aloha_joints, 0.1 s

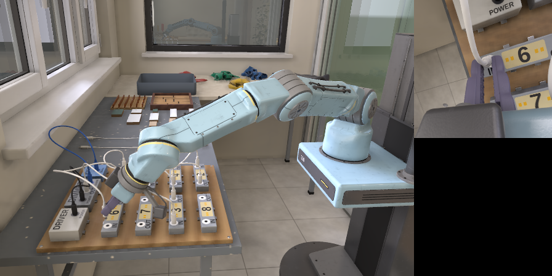R joints -40 72 -31 43 -6 43 31, 792 336 80, 62 -8 -78, -13 -99 0, 10. Torso joints 468. Camera 641 968 500, -10 -92 -37, -99 10 2
[-0.691, 1.263, -0.538, 0.759, -0.105, 0.750, 0.532, 0.14, 0.468]

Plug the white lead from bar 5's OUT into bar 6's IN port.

[-0.693, 1.264, -0.538, 0.767, -0.104, 0.741, 0.537, 0.00, 0.468]
